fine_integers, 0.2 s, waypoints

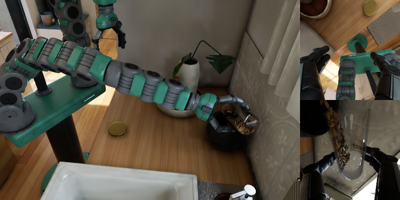R 935 139 1098, 91 35 -23, 4 47 88, 62, tips 0 -39 145, 12 40 146, -12 39 146. L 370 133 1192, 0 0 -100, -22 -98 0, 100, tips 0 59 145, 12 -58 147, -12 -58 147. Camera 1010 -477 1600, -45 64 -62, 81 58 1
93505,13877,109804,7237,17987,10460,6183,0,-3946,14473,1152,3954,14633,-1151,3939,14634,37044,13309,119154,31223,-3399,-29,10046,0,5931,14542,1151,-5804,14677,-1152,-5846,14676

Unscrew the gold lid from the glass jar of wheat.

93373,14113,110014,7145,17925,10372,4757,0,-253,13277,1151,1006,13958,-1151,834,13927,37036,13323,119173,31192,-3593,31,10058,0,5961,14538,1152,-5796,14684,-1152,-5839,14684
